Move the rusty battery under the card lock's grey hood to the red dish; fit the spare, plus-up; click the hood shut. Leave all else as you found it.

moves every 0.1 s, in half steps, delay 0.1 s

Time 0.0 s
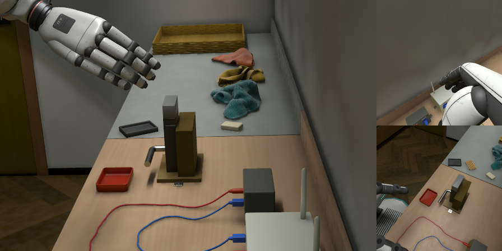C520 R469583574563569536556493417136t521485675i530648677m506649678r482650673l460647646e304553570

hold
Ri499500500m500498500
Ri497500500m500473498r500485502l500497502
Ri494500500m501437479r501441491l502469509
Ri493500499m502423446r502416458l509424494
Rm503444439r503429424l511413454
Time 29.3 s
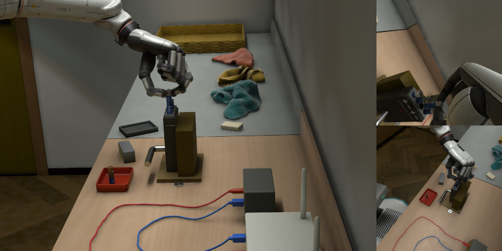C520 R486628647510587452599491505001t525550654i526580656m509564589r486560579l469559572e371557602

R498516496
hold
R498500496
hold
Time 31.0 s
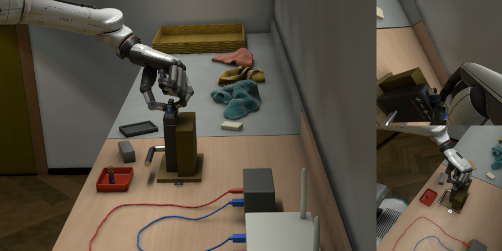C520 R486638647510587452599491505001t524550654i526580656m509564589r486560579l469559572e373558603

Rt500499500i500501500
Rt500498500i500501500
Rt501498499i500502499
Rt501497500i500503500
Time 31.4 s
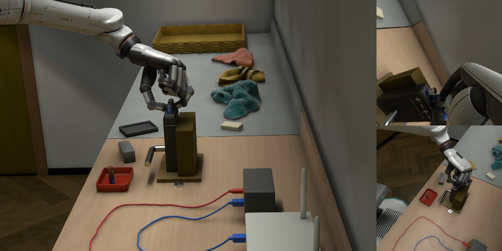C520 R486638647510587452599491505003t524548654i526581656m509564589r486560579l469559572e372558603

Rt500493501i499508500m500499506r500500504l501498504
Rt500493501m500499508r500498505l500498504
Rt500494501m500499508r500497510l501497508
R497496499t500501500m500500509l500499505
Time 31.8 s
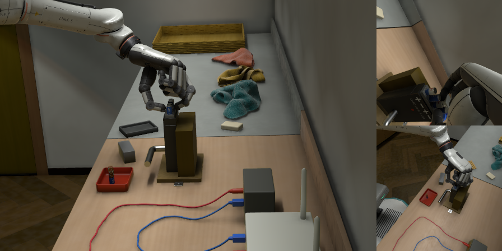C520 R486638647510587452599491505012t524542655i525588656m509563594r486560583l469558575e373558603

R497486499m500500508r500500505
R497472499t500501500i500503500m500500503r500500503l501500502
R496454500t499493500i499508500m500500503r500500503l501500502
R489446505t499491500i499509500r500500503l501500502
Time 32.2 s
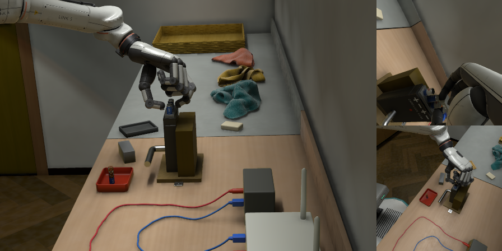C520 R486635647510587452599491505013t524543655i525590656m509562603r486558590l469557580e372558603

R469454523500496500500r500500502l500500502
R446472540499494503500m500500501l500500502
R430496554499492503500l500499502
R426518560500490504500
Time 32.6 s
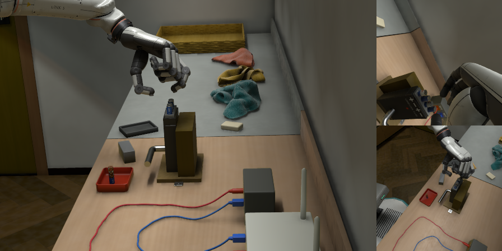C520 R480626653511587452599492507026t523534655i524599656m509562605r486557593l469556583e368556602

R425538558498490505500l501499501
R428552555498490505500
R435566550501490506500
R443576544501490506500
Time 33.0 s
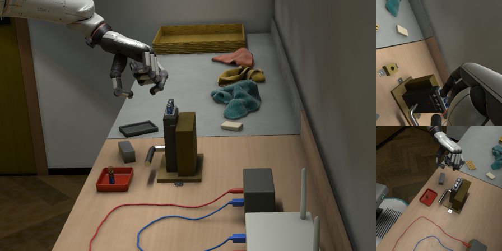C520 R464634666512587452599494515026t523533655i524599656m509562605r486557594l470555585e364556605

R454584534501490506500
R464592527501490506500
R475592518502490505500
R483588510502492504500
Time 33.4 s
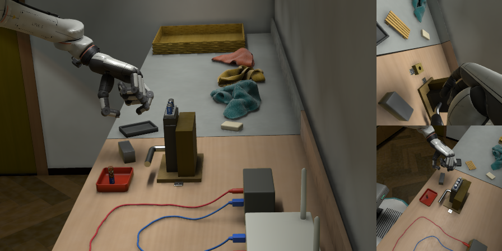C520 R454652675513587452597498523026t523533655i524599656m509562605r486557594l470555585e363558611

R488572503502496504500
R494556501
R497536499503498501500
R499520498
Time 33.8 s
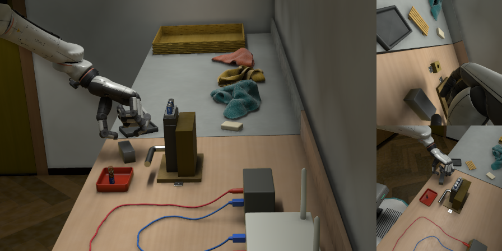C520 R452669676512587452597500526026t523533655i524599656m509562605r486557594l470555585e365561615

hold
R499500498
hold
hold
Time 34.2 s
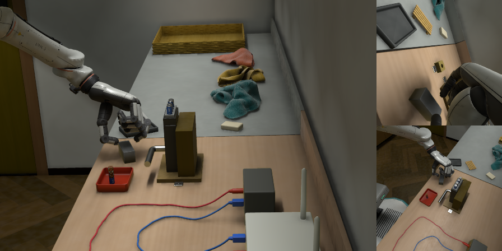C520 R452671677513587453596500527026t523533655i524599656m509562605r486557594l470555585e366562616

R501506497
R503516497500502500500
R501528497
R499532498t500504500i500497500
R499526498t501506500i500495500
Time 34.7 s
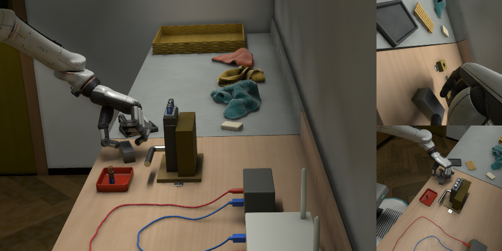C520 R452675676512587453597500526026t523533655i524599656m509562605r486557594l470555585e367563617

R499516498t501506500
Ri501495500
Ri501495500
Rt500501500i501495500
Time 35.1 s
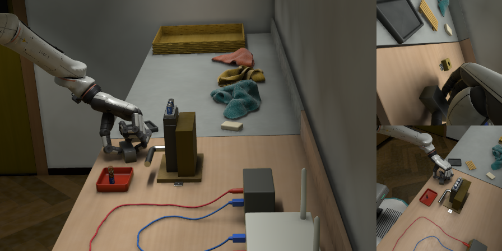C520 R452679676512587453597500526018t524539655i524594656m509562605r486557594l470555585e368564619

Rt500501499i500497499
Rt501510496i502490495m500500497r500500497l500501497
Rt502519492i503482491m500499495r500500496l501500496
Rt502521491i504481490r500500496l501501496
